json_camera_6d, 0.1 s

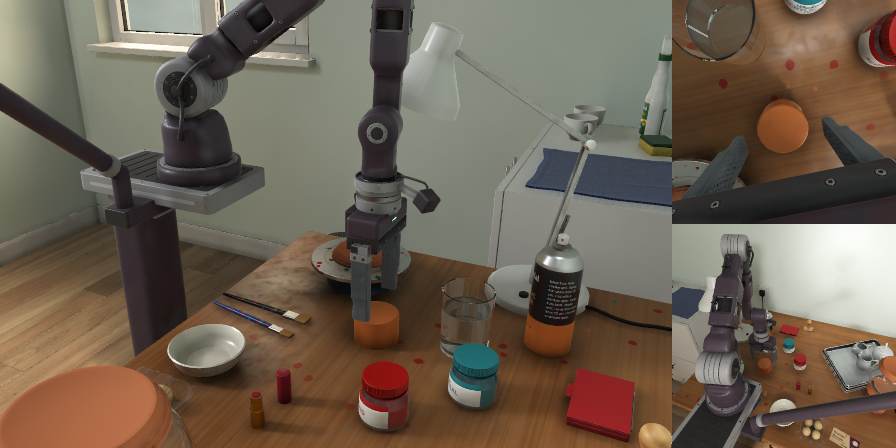R 60 108 911, 0 92 39, -45 35 -82, 94. Camera 527, 0 -92 -39
{"arm": {"position": [0.060, 0.108, 0.911], "rotation": [0.893, 0.172, -0.417, -0.451, 0.348, -0.822], "gripper": 0.094}}

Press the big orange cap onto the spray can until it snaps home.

{"arm": {"position": [0.060, 0.113, 0.913], "rotation": [0.893, 0.172, -0.417, -0.451, 0.348, -0.822], "gripper": 0.094}}
